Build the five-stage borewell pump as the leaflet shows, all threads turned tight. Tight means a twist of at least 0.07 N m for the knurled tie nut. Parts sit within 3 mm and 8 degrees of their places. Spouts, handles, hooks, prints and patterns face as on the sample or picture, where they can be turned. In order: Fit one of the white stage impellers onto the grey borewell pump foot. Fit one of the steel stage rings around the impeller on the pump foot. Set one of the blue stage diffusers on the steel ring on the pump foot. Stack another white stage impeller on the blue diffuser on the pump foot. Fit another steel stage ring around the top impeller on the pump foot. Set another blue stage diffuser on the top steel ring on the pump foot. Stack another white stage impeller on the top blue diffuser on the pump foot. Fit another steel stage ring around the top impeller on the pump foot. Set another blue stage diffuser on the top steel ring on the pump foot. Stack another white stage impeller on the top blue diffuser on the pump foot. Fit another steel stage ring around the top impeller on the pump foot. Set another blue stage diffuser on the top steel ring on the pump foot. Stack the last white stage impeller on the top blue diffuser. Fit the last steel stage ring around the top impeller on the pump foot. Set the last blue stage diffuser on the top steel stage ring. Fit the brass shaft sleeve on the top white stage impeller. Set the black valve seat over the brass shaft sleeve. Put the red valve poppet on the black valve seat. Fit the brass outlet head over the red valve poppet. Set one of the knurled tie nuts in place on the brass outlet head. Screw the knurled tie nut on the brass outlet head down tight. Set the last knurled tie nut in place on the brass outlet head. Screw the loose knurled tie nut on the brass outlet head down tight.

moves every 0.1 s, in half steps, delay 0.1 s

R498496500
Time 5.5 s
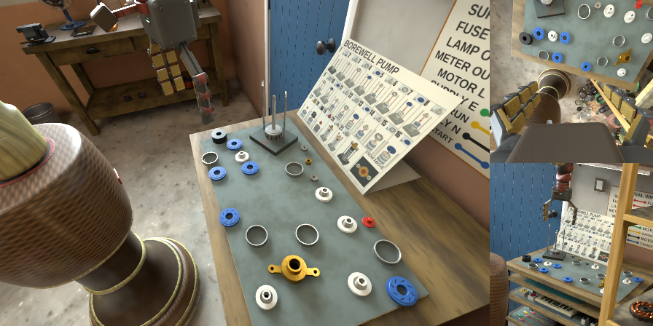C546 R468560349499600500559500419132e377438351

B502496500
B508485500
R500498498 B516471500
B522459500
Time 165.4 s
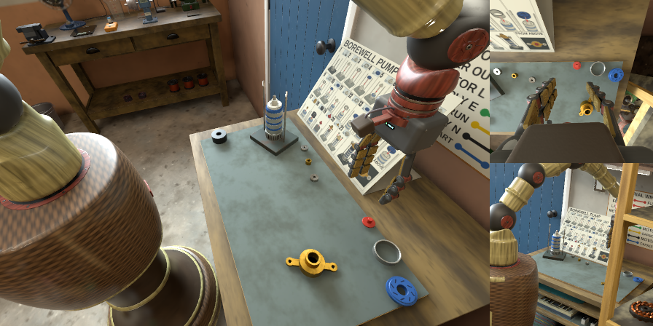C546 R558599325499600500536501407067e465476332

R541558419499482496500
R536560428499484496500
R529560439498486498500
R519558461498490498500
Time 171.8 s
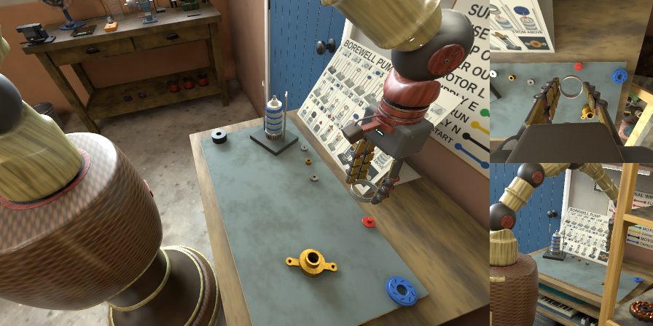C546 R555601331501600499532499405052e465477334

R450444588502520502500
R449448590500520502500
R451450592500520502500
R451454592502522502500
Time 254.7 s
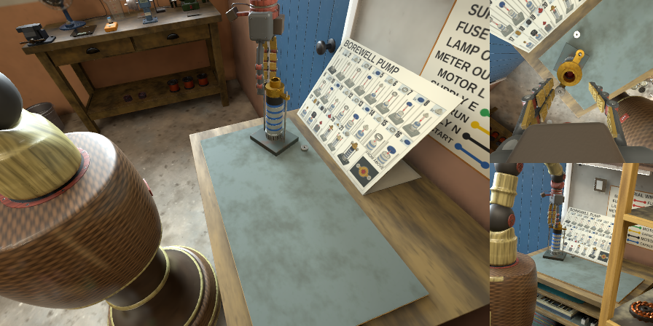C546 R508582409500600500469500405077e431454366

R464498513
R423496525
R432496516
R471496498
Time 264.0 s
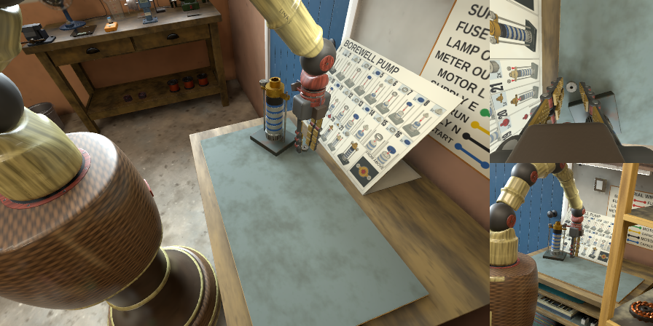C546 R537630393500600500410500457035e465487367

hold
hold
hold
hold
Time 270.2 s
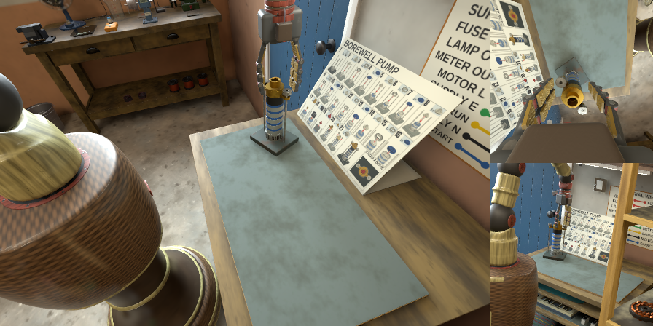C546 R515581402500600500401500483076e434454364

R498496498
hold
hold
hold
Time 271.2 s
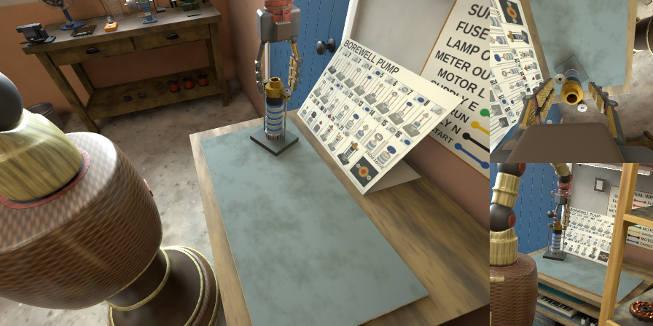C546 R515581403500600500401500483076e434455364

R494498499
R490498497
R490498487
R496496474
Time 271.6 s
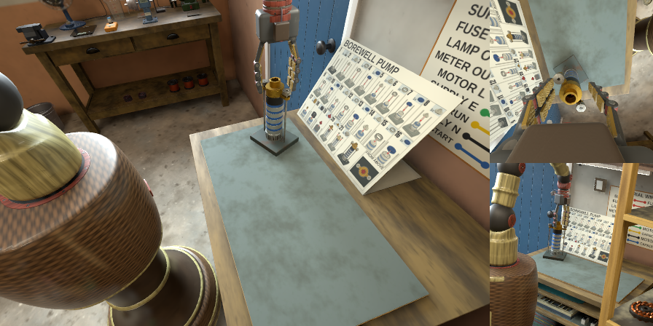C546 R514581403500600500401500483077e434454364

R499496464500500500500
R500496460
R500496460
R500496460
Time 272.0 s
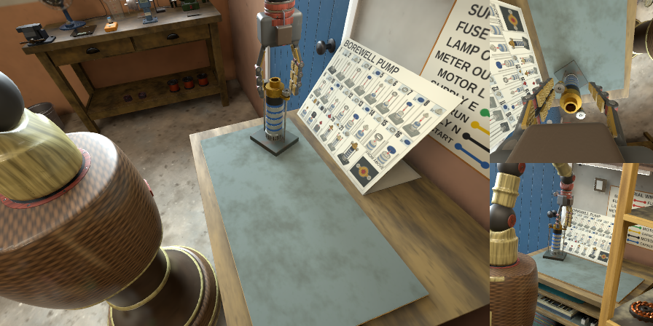C546 R515581397500600500402500483077e433453361

R501496467
R506496483
R501496520
R492496570
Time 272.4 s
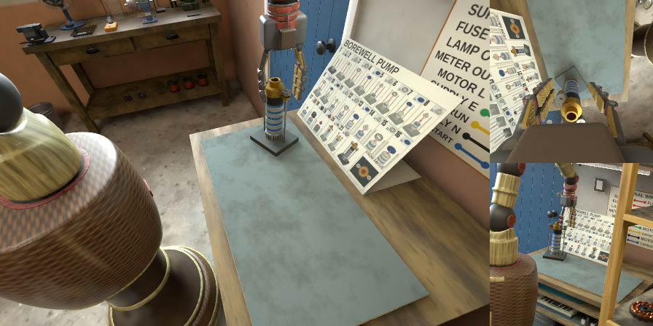C546 R516581391500600500401500483076e434453359

R483498579
R482498545
R486498500
R495494468
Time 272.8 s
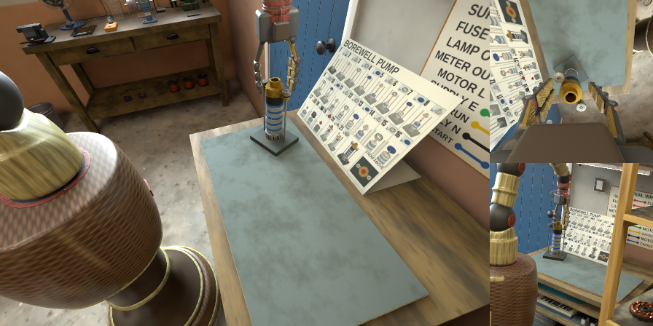C546 R514581404500600499402500483076e434454364

R502494457
R502494455
R502494459
R502496459
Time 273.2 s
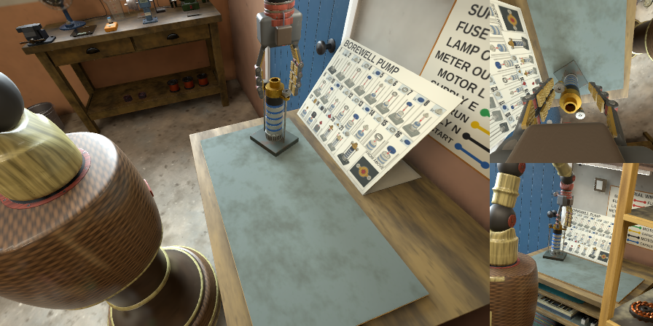C546 R515581397500600500402500482077e433453361

R504496469
R508496483
R503496520
R494498568
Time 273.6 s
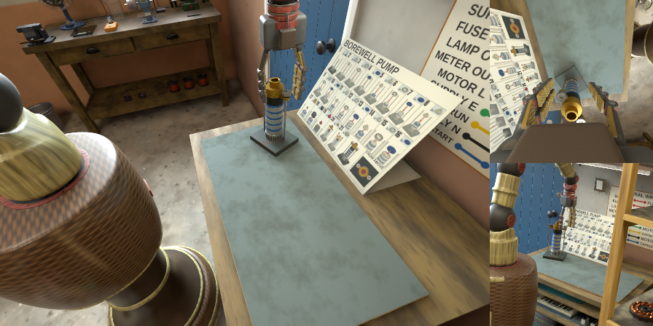C546 R516581391500600500401500483076e434453359

R483498577
R480498545
R486496500
R496494470
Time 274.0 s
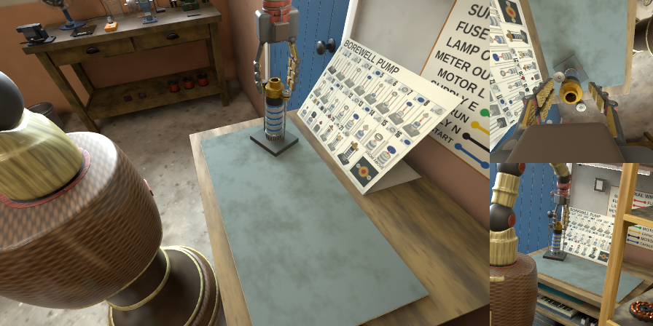C546 R514582404500600499402500483076e434454364

R502494457
R504494457
R502494459
R502496461
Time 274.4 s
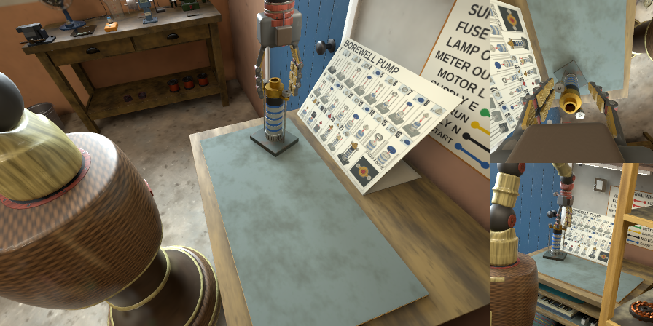C546 R515582396500600500402500483077e433453361

R504494469
R508494483
R505494520
R494498568
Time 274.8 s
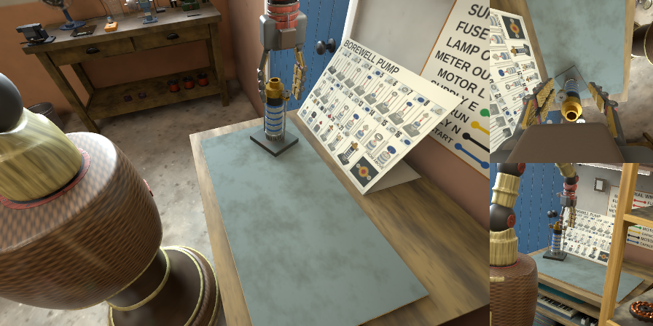C546 R516581391500600500401500483076e434453359

R483500577
R480500545
R486496500
R496494470
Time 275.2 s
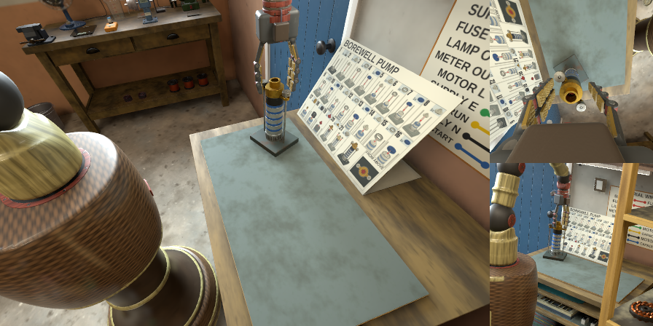C546 R514582404500600499402500483076e434454364

R502496459
R504496457
R504496459
R504496461
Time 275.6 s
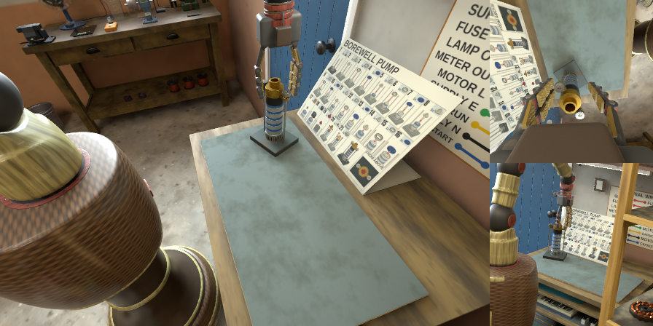C546 R515582396500600500402500483076e433453361

R504494469
R508494485
R503496520
R492498568
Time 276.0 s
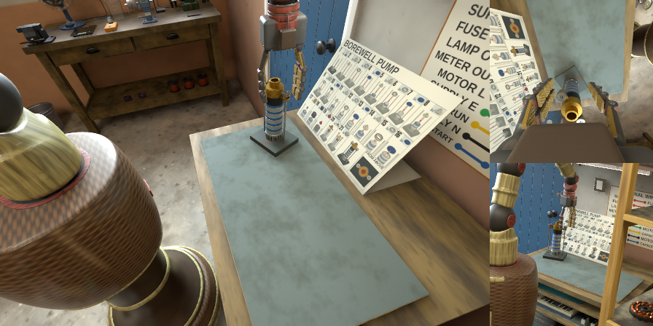C546 R516581391500600500401500483076e434453359

R483498577
R480498545
R486496500
R496496470
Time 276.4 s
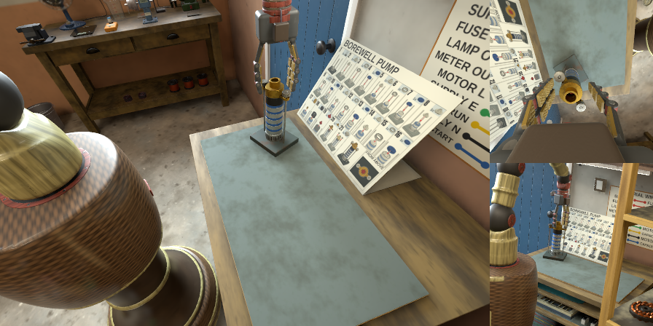C546 R514582403500600499402500483076e434454364

R504496459
R504496457
R502496459
R504496461
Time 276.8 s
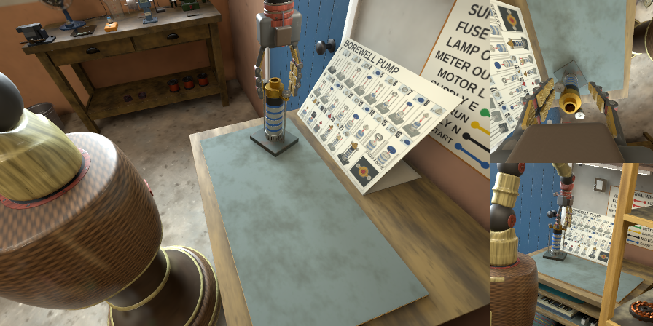C546 R515582396500600500402500483077e433453361

R504496469
R508496485
R503496520
R494496568
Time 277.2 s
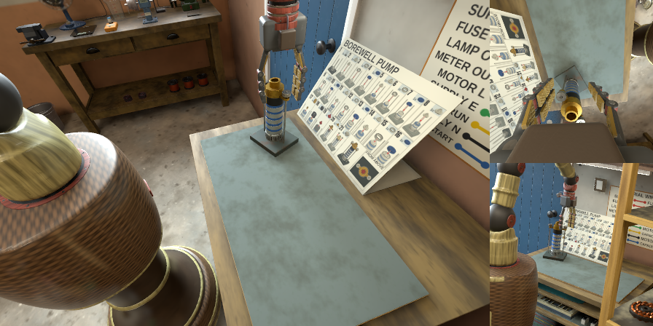C546 R516582391500600500401500483076e434453359

R487498579
R489498546
hold
hold
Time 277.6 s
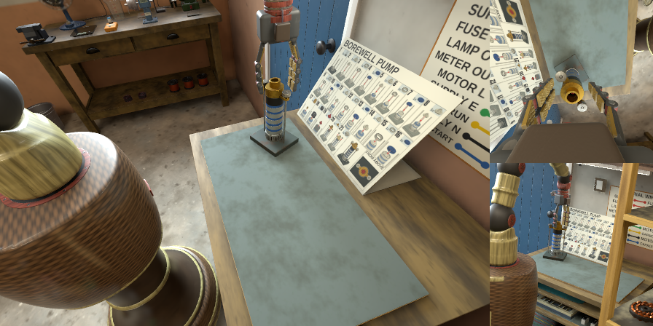C546 R515582404500600499402500483076e434455364

hold
hold
hold
R500498502
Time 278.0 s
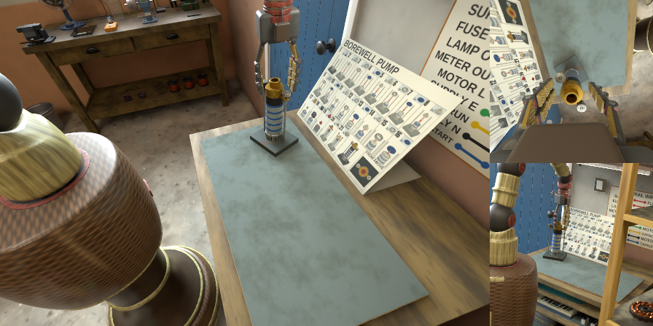C546 R515582403500600500402500483076e434455364

hold
hold
hold
R493498497
R489498494
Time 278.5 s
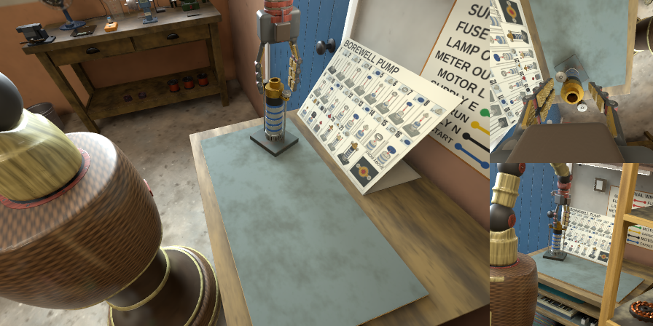C546 R515582403500600500401500483076e434455364

R491498481
R499496468
R504496461
R504496461
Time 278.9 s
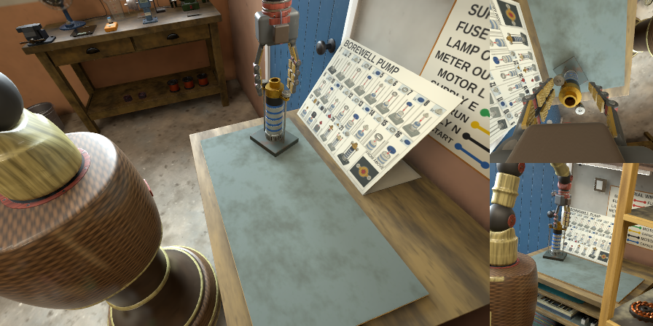C546 R514582400500600500402500483076e433454363

R504496461
R505496463
R507496477
R508498499
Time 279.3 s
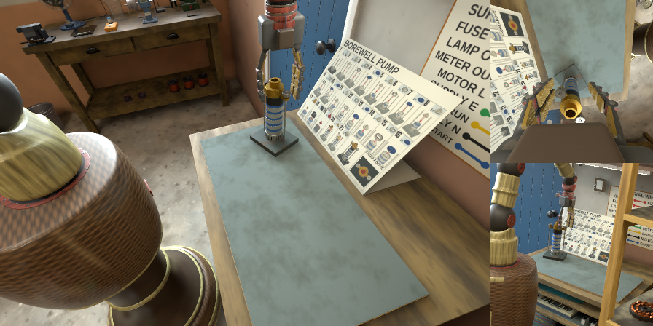C546 R515582392500600500402500483076e433453359

R499498547
R486498581
R479498566
R481496521
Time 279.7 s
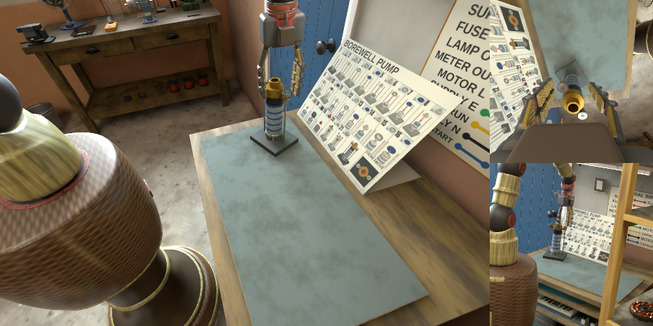C546 R516582400500600500402500483076e435455363

R491494481
R501494464
R504496457
R504496459
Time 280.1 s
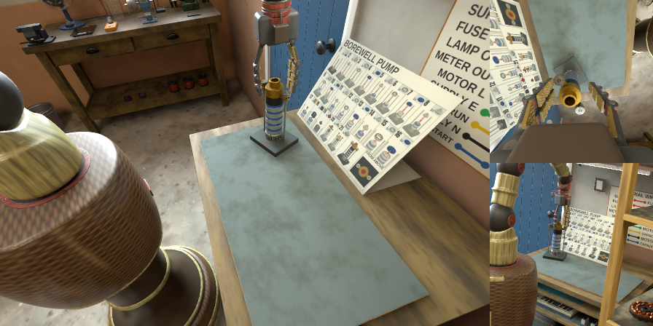C546 R514582401500600500402500482077e433454363

R504496461
R505496463
R506498475
R508498497
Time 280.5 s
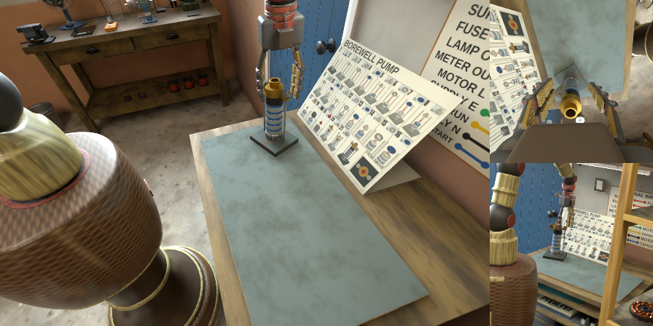C546 R515582393500600500402500483076e433453359

R500496544
R488496581
R479498566
R481498523
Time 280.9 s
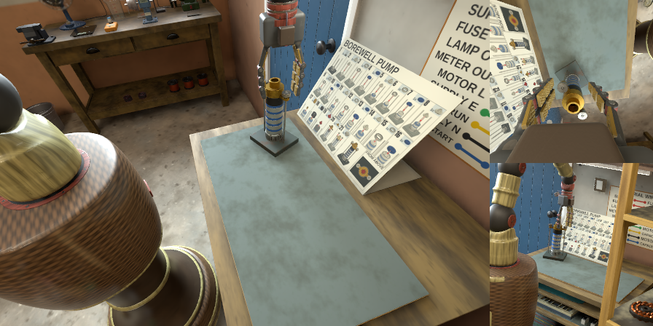C546 R516582400500600500402500483076e435455363

R491496481
R500496462
R506498457
R504498457
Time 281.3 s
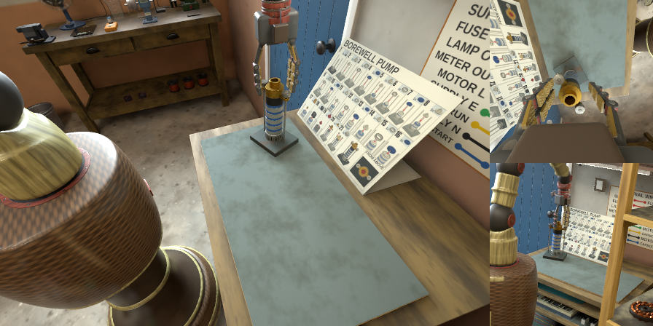C546 R514582400500600500402500483077e433454363

R504498459
R505498463
R507498477
R508496497
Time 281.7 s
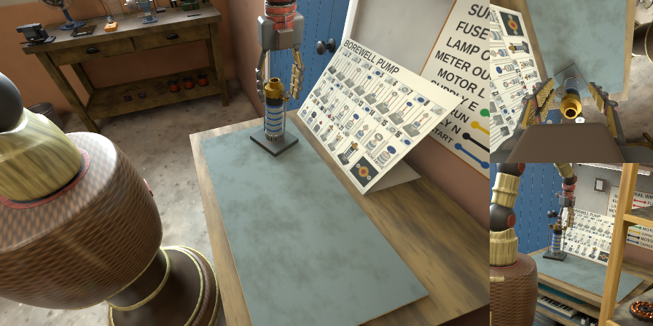C546 R515582393500600500402500482076e433453359

R500496544
R488496581
R481498565
R481498523
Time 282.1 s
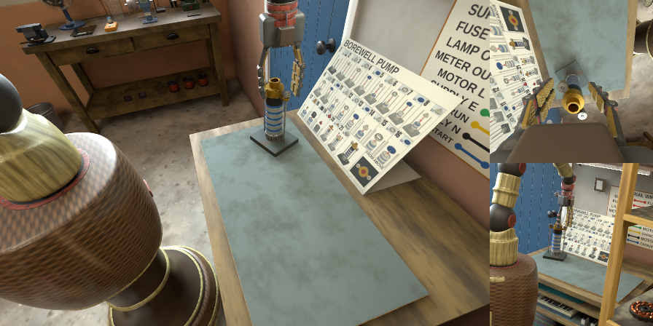C546 R516582400500600500402500483076e435455363

R489496481
R501494464
R506496457
R506498457
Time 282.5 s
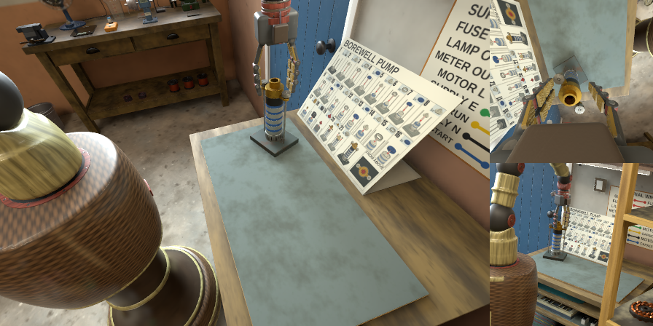C546 R514582400500600500402500482076e433454363

R504498459
R505498465
R507498479
R508496499
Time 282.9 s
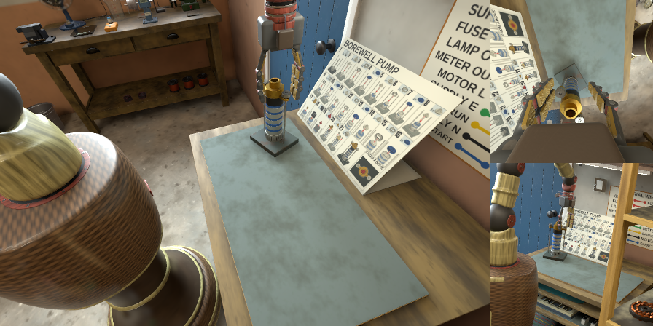C546 R515582392500600500402500483076e433453359

R498496545
R488496581
R481498563
R483498521
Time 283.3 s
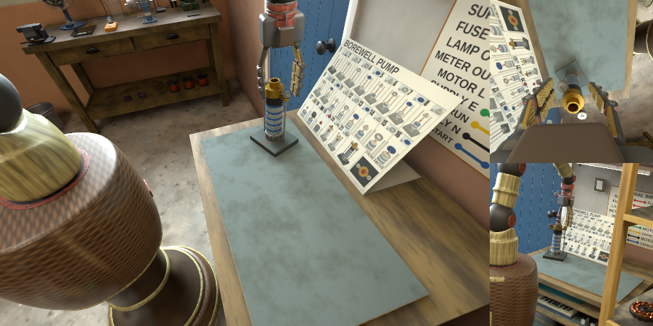C546 R516582400500600500402500483076e435455363

R489496483
R501494464
R506496457
R506500459
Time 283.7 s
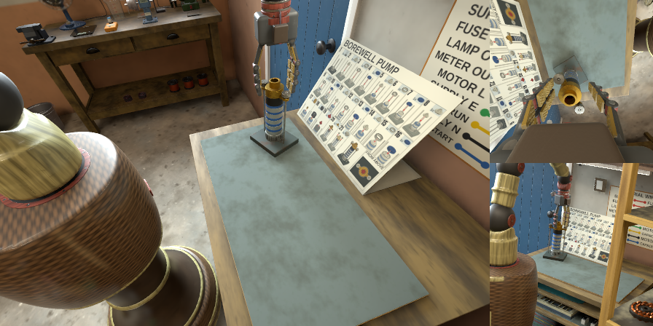C546 R514582400500600500402500483076e433454363

R504500461
R505496465
R510496482
R514496500
